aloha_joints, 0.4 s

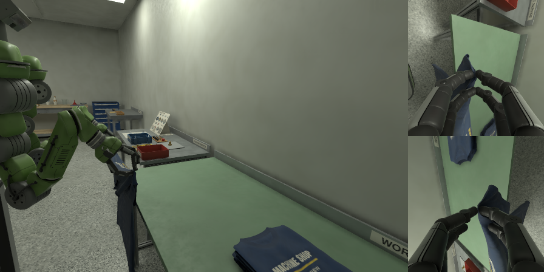R joints 32 -13 21 142 150 140 -70, 429 -305 1140, 70 1 -72, -72 0 -70, 0, tips 18 -3 143, 18 13 145, -18 31 146, -18 -24 146. L joints 30 -27 31 132 155 125 -64, 419 303 1083, 63 1 -78, 78 0 63, 0, tips 19 5 147, 18 -10 148, -18 -5 147, -18 4 147. Torso joints 813. Base. Camera 297 -1086 1435, 47 85 -22, 88 -48 3
[0.521, -0.480, 0.548, 2.305, 2.697, 2.175, -1.119, 0.00, 0.019, 0.005, 0.147, 0.018, -0.010, 0.148, -0.018, -0.005, 0.147, -0.018, 0.004, 0.147, 0.561, -0.230, 0.367, 2.480, 2.609, 2.444, -1.230, 0.00, 0.018, -0.003, 0.143, 0.018, 0.013, 0.145, -0.018, 0.031, 0.146, -0.018, -0.024, 0.146, 0.813, 0.000, 0.000, 0.000]

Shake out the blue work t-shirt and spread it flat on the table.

[0.479, -0.463, 0.512, 2.240, 2.666, 2.135, -1.096, 0.00, 0.018, -0.032, 0.120, 0.018, 0.041, 0.105, -0.018, 0.041, 0.106, -0.018, -0.043, 0.105, 0.512, -0.229, 0.324, 2.424, 2.582, 2.391, -1.208, 0.00, 0.018, 0.003, 0.140, 0.018, -0.001, 0.139, -0.018, 0.031, 0.146, -0.018, -0.024, 0.147, 0.813, 0.000, 0.000, 0.000]
